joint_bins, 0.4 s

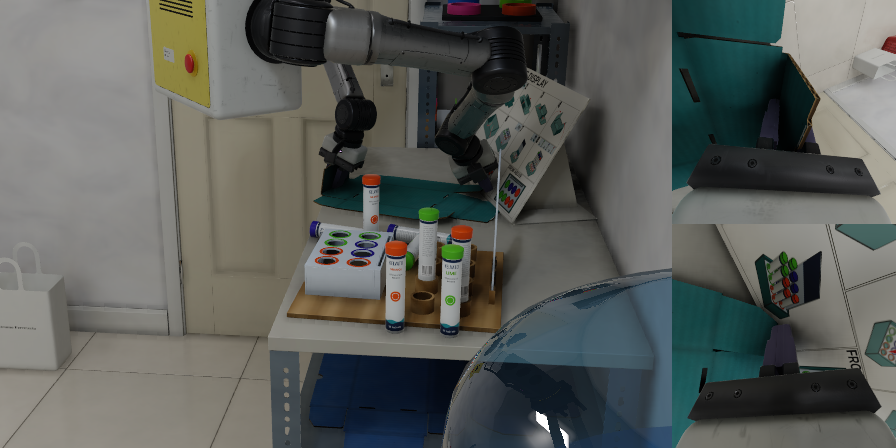R joints 81 16 -125 85 31 -46 50, 611 -58 900, 63 11 -77, 69 -55 48, 0. L joints 90 24 -139 112 79 -63 -63, 363 196 883, -16 30 -94, -44 83 34, 15. Torso joints 448. Base. Camera -741 -1607 1528, 49 80 -34, 85 -52 0

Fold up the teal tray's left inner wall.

127 125 128 123 130 129 127 0 125 130 132 128 124 124 129 20 129 128 128 128
